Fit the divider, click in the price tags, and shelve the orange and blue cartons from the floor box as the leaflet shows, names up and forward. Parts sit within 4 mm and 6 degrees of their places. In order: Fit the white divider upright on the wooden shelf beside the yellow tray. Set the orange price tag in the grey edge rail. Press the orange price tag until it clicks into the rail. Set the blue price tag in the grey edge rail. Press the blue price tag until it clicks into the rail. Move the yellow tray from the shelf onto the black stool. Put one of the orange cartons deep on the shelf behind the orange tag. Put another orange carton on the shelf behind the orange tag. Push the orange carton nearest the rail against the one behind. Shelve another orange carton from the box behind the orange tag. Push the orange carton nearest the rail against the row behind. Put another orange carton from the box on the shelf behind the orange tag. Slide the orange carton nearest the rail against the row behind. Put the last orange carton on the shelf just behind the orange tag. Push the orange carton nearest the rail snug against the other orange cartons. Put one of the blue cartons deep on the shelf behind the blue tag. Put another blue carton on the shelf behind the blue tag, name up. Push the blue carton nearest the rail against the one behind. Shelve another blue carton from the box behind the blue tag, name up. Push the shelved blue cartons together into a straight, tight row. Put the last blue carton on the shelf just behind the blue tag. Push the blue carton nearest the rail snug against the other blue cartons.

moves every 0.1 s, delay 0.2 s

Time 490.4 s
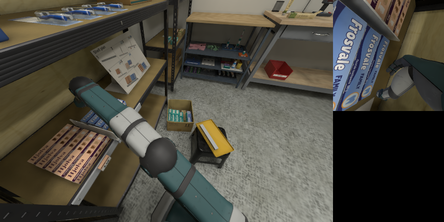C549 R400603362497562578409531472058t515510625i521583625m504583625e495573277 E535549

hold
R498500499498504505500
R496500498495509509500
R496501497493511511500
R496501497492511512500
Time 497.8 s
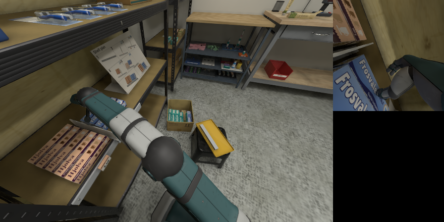C549 R394606358488584553405476518055t518513624i521583625m504583625e498566274 E535549

R533494492501504506500
R541497489501505507500
R544498488501505508500
R545500489501505507500
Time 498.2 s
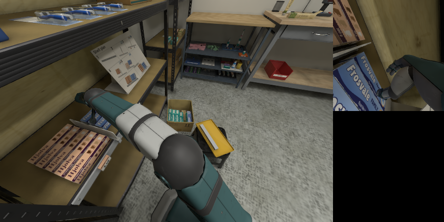C549 R409603354483582555409466523057t516511624i521583625m504583625e509552267 E535549

R544501490501505507500
R539503491500505506500
R525512495500503504500
R510521499
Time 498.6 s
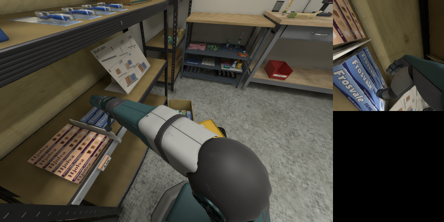C549 R424603351479579558414457528057t516511624i521583625m504583625e522541259 E535549

R500521502
R496514502
R495507502
R495502501
